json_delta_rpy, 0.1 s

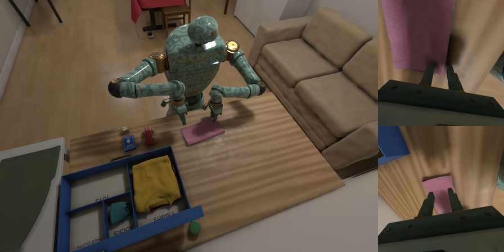R 494 -187 861, 35 8 -93, -94 2 -35, 34. L 471 26 776, 14 0 -99, -99 0 -14, 31. Base. Camera 1031 -356 1677, -51 20 -84, 31 95 4

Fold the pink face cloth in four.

{"left": {"grip": 0.24}}
